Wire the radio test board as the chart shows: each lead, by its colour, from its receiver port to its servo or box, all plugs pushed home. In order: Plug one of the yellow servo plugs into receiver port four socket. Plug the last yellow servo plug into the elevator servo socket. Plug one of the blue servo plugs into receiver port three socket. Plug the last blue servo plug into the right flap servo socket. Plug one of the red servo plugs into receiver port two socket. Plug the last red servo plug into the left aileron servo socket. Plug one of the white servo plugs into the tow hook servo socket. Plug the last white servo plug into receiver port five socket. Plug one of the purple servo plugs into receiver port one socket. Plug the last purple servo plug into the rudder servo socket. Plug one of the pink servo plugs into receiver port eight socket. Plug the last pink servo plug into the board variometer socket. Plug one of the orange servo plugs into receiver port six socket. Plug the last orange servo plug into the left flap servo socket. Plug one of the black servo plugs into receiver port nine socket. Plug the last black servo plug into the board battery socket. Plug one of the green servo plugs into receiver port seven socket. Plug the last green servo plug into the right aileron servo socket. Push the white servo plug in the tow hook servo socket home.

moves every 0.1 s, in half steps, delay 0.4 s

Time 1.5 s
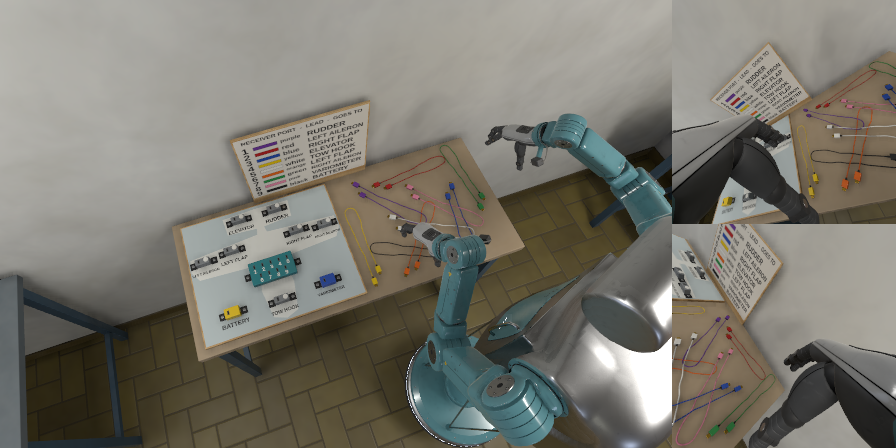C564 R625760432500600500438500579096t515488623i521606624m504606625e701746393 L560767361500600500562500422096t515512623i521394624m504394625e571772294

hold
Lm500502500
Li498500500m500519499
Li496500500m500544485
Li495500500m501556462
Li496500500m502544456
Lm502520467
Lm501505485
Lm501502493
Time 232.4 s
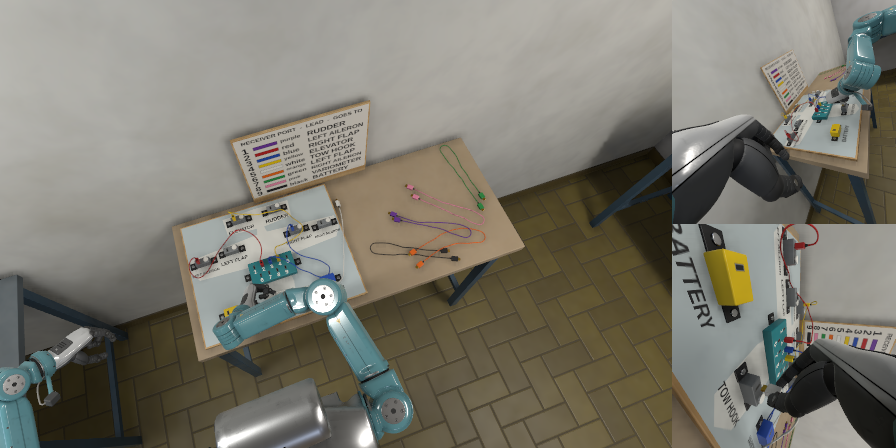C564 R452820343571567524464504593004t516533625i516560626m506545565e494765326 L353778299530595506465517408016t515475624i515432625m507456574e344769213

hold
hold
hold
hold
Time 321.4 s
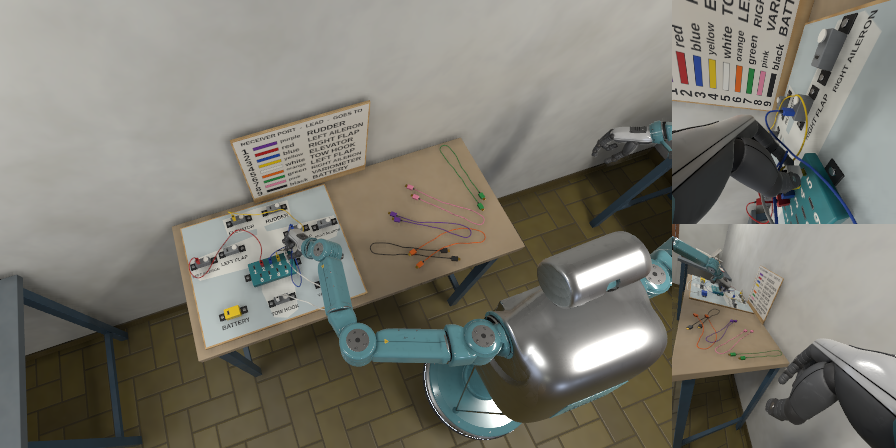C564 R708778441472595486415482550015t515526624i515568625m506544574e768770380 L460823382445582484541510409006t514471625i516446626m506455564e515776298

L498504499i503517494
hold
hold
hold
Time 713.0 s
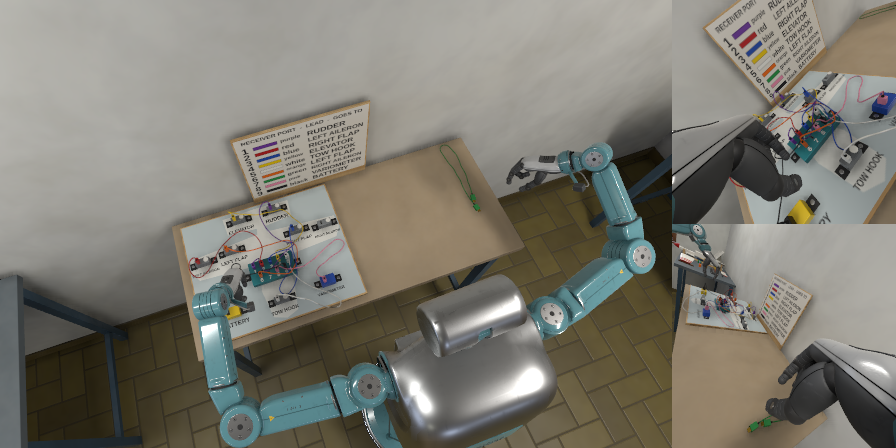C564 R638778417472595486415482550015t515526624i515568626m507544574e697769355 L436798343513599493506492400014t515474624i516432625m506457574e446770256

L585502546494532482500
L586506547494532482500
L588506548494530482500
L590508549494530482500e510494579
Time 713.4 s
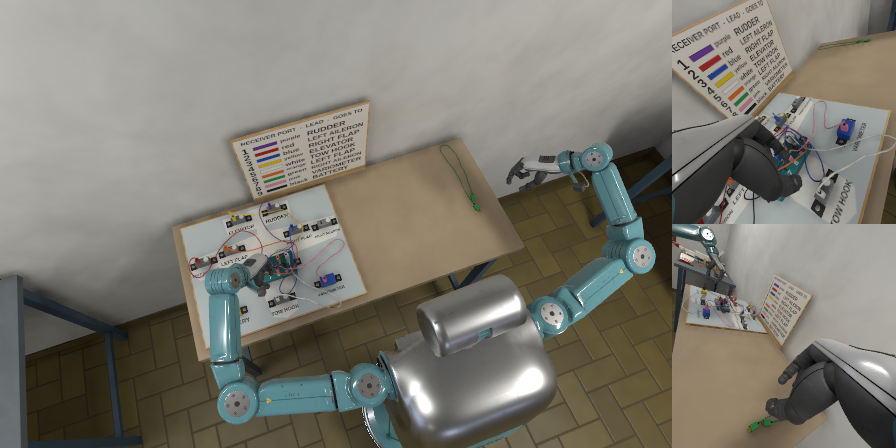C564 R638778417472595486415482550015t515526624i515568626m507544574e697769355 L455797352524595482478487403014t515474624i516432625m506457574e444767272

L591508550494530482500
L591508550494532482500
L591508550494530482500
L593508551496528483500
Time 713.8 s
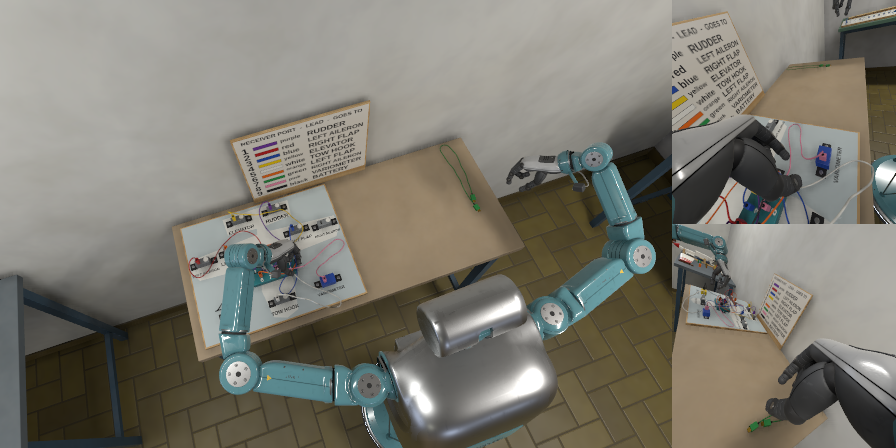C564 R638778417472595486415482550015t515526624i515568626m507544574e697769355 L475798362531591471454487412014t515474624i516432625m506457574e445766288

L594506549495528485500e544508591
L594506549495528485500e553506592
L593502551497526486500e562508590
L591502550497524486500e571510587
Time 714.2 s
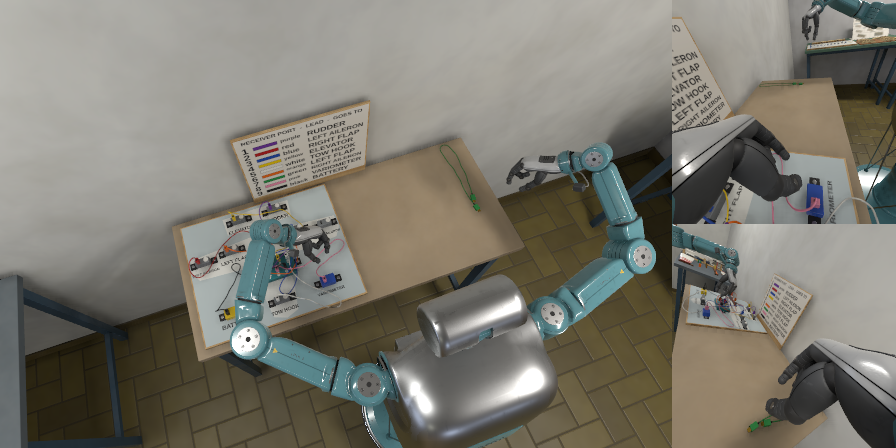C564 R638778417472595486415482550015t515526624i515568626m507544574e697769355 L495800372534585459434491426014t515474624i516432625m506457574e452768308

L592498548496522488500
L588496543496518491500
L556498528499510494500
L520498510499504497500
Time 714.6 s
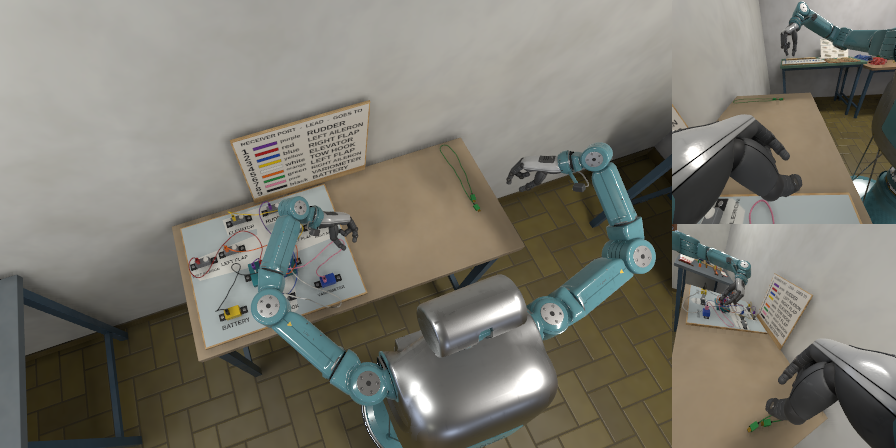C564 R638778417472595486415482550015t515526624i515568626m507544574e697769355 L513800381533580450421495439014t515474624i516432625m506457574e461769323

hold
L498500499
B500499500
B501495500
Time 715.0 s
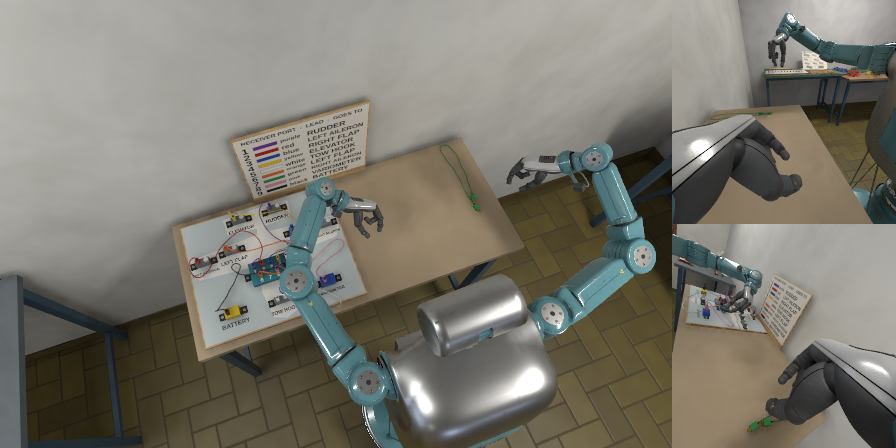C564 R638779417472595486415482550015t515526624i515568626m507544574e697769355 L530800389532576444413500451014t515474624i516432625m506457574e478771338

B502487500
B504477500
B506468500
B507459500
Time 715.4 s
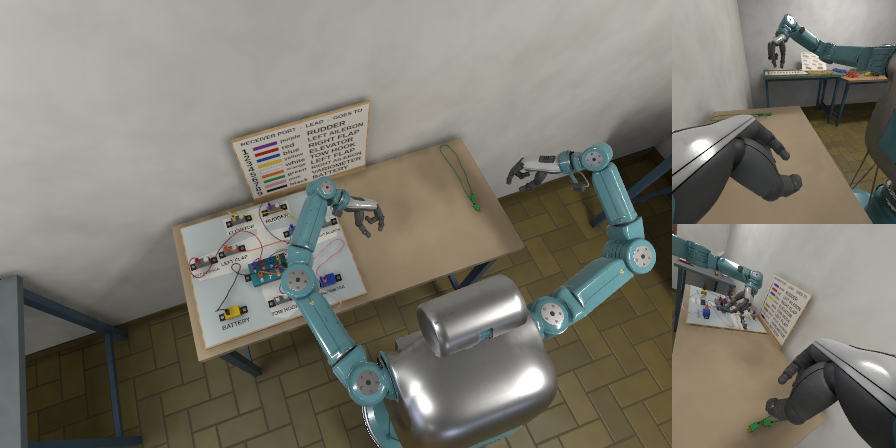C564 R638778417472595486415482550015t515526624i515568626m507544574e697769355 L530799389532576444413500451014t515474624i516432625m506457574e478771338

B508452501
B510446501
B511442501
B511438501
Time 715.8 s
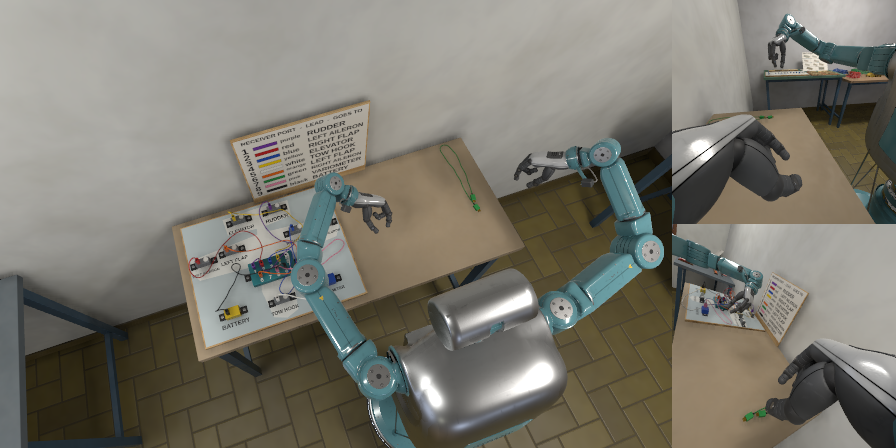C564 R648778422472595486415482550015t515526624i515568626m507544574e710769362 L540799395532576444413500451014t515474624i516432625m506457574e490771345

B512435500
B512434500
B512435501
B511437501
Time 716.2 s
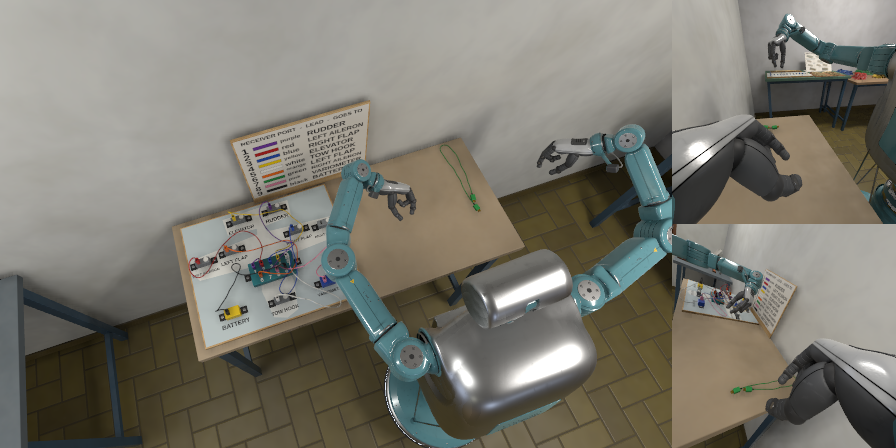C564 R669778435472595486415482550015t515526624i515568626m507544574e732769375 L562800407532576444413500450014t515474624i516432625m506457574e513771357

B511440500
B510444500
B509450501
B508456501
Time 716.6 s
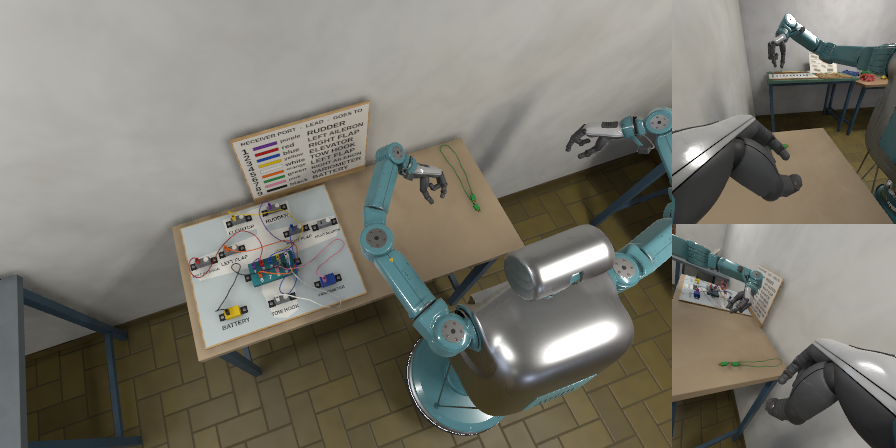C564 R695778449472595486415482550015t515526624i515568626m507544574e758769389 L588799422532576444413500450014t515474624i516432625m506457574e539771371

B506464500
B505473500
B503482500
B502491500
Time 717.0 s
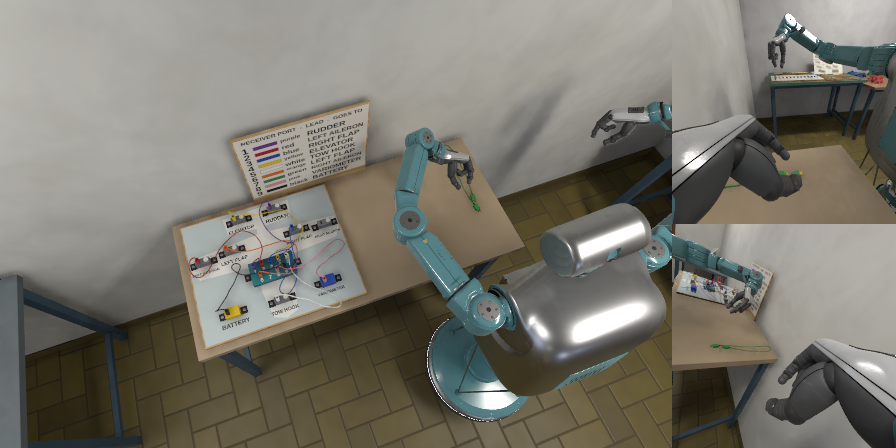C564 R717779462472595486415482550015t515526624i515568626m507544574e778769401 L609799433532576444413500450014t515474624i516432625m506457574e559771383

hold
hold
hold
hold
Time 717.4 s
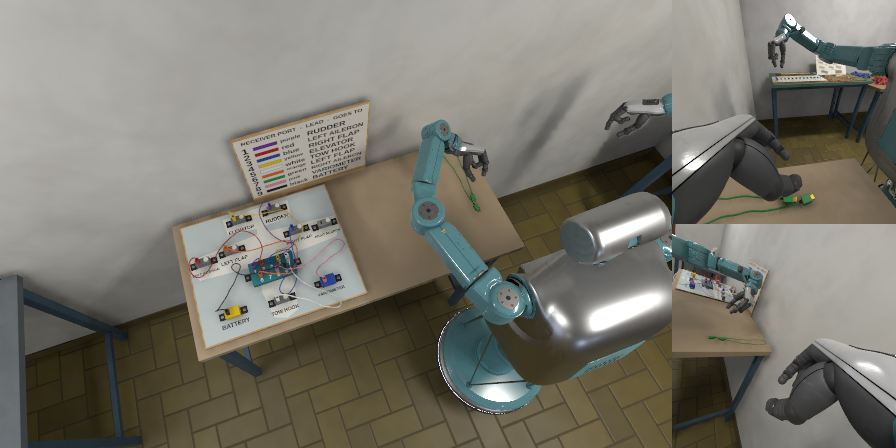C564 R726779467472595486415482550015t515526624i515568626m507544574e786769405 L619799439532576444413500450014t515474624i516432625m506457574e567771387

L501500503498500499500
L494502510490500494500
L489512517480500487500
L492550516478498486500
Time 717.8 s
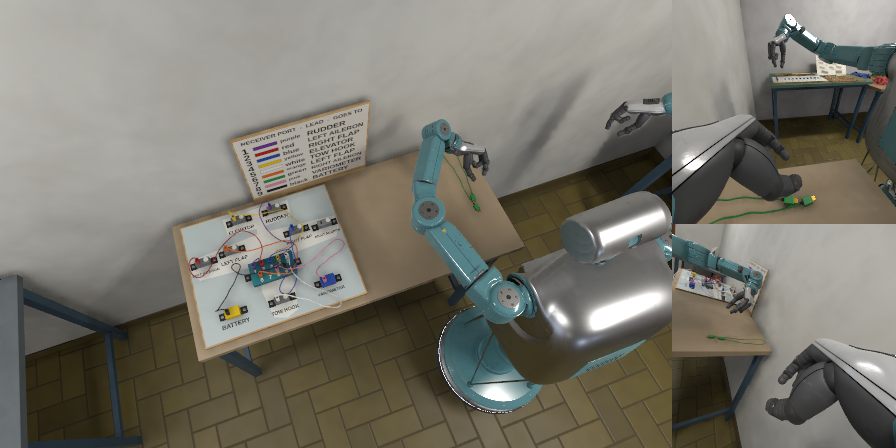C564 R726778467472595486415482550015t515526624i515568626m507544574e786769405 L618799439532576444413500450014t515474624i516432625m506457574e566771387

L497588512480498490500
L500598504484500492500
L502588497490500494500
L505578492493500496500e568536516
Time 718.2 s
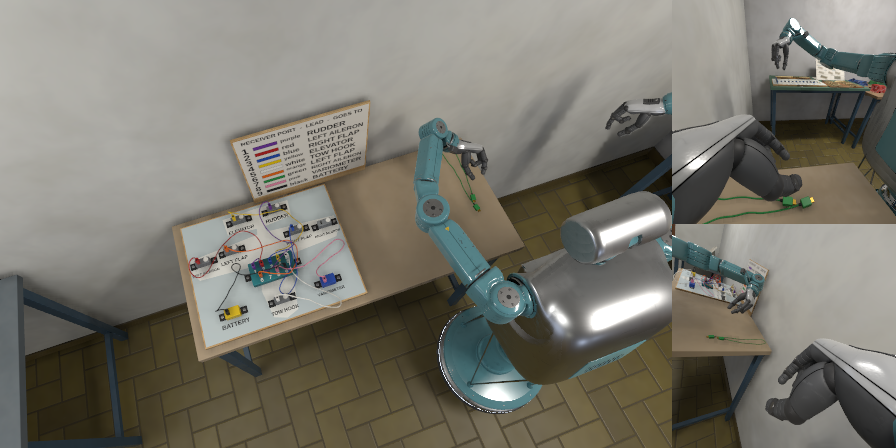C564 R726778467472595486415482550015t515526624i515568626m507544574e786769405 L618801441537568437413500450014t515474624i516432625m506457574e574775392

L506568487497500498500e545532507
L507550488498500499500e513524499
Le498512496
L500506500
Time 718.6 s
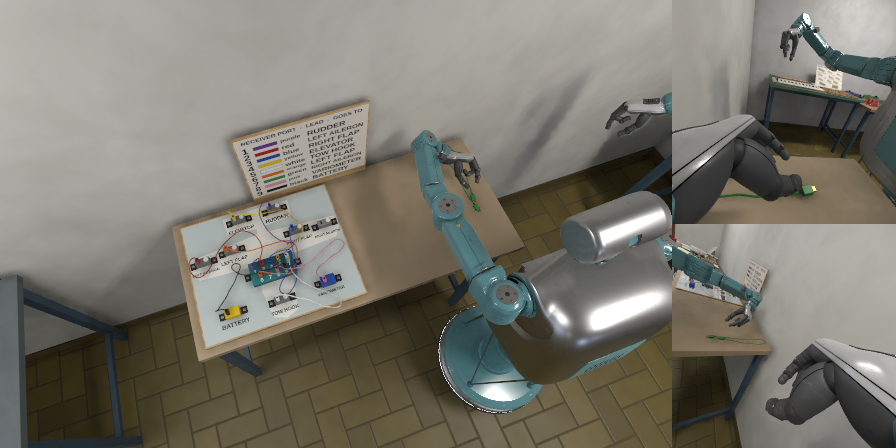C564 R726778467472595486415482550015t515526624i515568626m507544574e786769405 L618819441541559431414500449014t515474624i516432625m506457574e585784395

hold
hold
hold
hold
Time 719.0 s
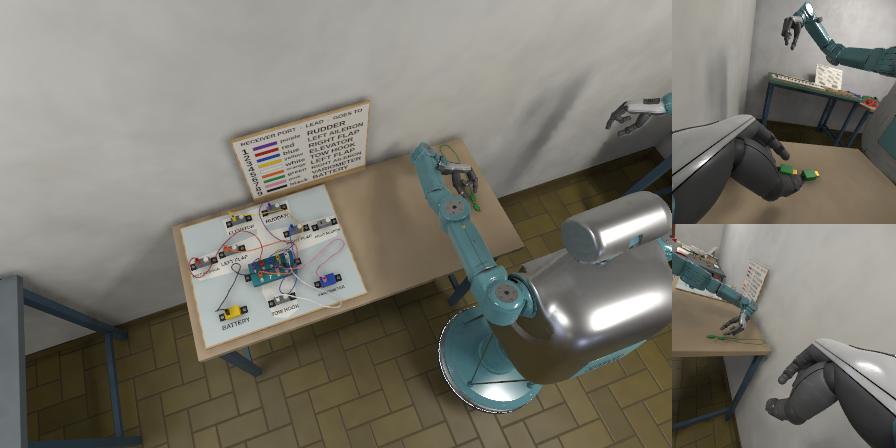C564 R726778467472595486415482550015t515526624i515568626m507544574e786769405 L619829439542557430414501449014t515474624i516432625m506457574e591789396

hold
L501504498504502505500e448502484
L506504490511502509500e402504465
L508504479514502508500e403502459
L511500479515500507500
L515504476517502511500
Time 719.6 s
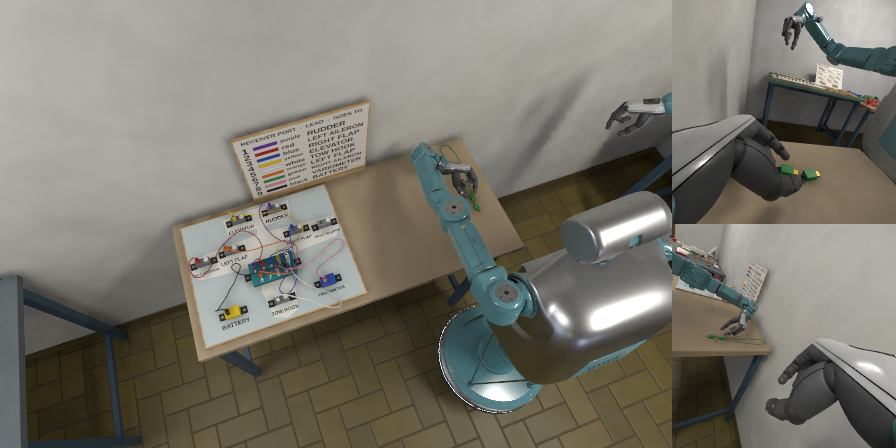C564 R726778467472595486415482550015t515526624i515568626m507544574e786769405 L619829440541558430414500449014t515474624i516432625m506457574e587789395

L514510473524502515500
L513514475521502511500
L511520479
L508524486
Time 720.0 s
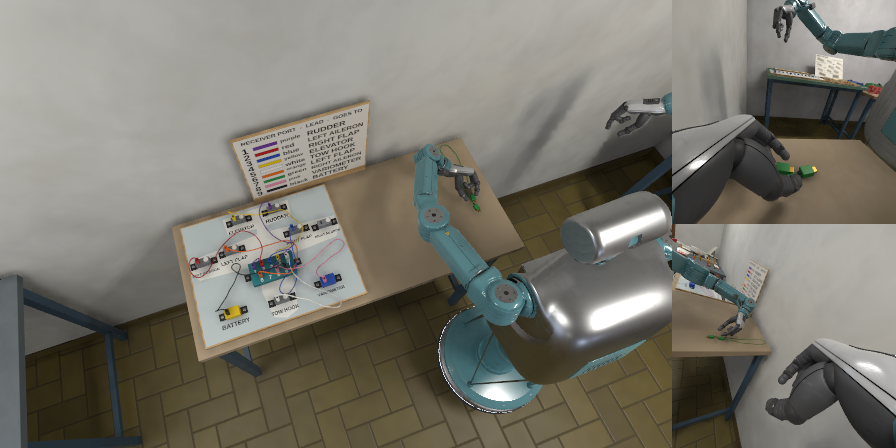C564 R726778467472595486415482550015t515526624i515568626m507544574e786769405 L621830436536567435413499451014t515474624i516432625m506457574e570789387

L504522493
L502514497
hold
Li499499500
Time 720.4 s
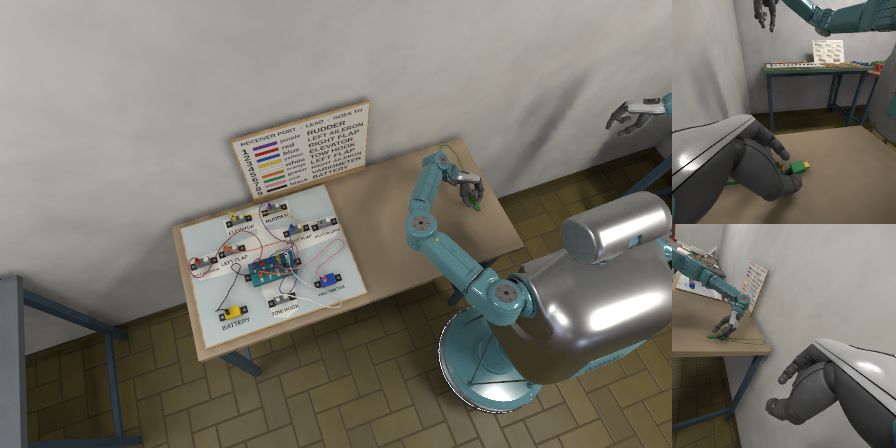C564 R726778467472595486415482550015t515526624i515568626m507544574e786769405 L623834431531577443412499452014t515474624i516432625m506457574e564790382

Lt498501501
hold
Lt499498500i500502500
Lt499493498i500507498m500500498
